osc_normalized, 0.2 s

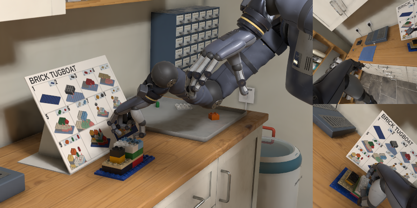R 591 -109 94, 0 0 -100, 81 -58 0, 22, tips 17 21 107, 16 73 108, 6 44 74, -10 40 66, -22 39 60. L 461 283 328, 0 0 -100, -100 0 0, 96, tips 15 12 123, 21 -106 124, 4 -106 125, -13 -107 122, -28 -104 102. Camera 800 1291 589, -20 -94 -27, -98 20 2

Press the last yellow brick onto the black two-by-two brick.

[-0.215, -0.190, 0.002, -0.001, -0.006, 0.042, 0.53, 0.000, 0.000, 0.000, 0.000, 0.000, 0.000, 0.000, 0.000, 0.000, 0.000, 0.000, 0.000, 0.000, 0.000, 0.000, 0.000, 0.000, 0.000, 0.000, 0.000, 0.000, -1.00, 0.000, 0.000, 0.000, 0.000, 0.000, 0.000, 0.000, 0.000, 0.000, 0.000, 0.000, 0.000, 0.000, 0.000, 0.000]
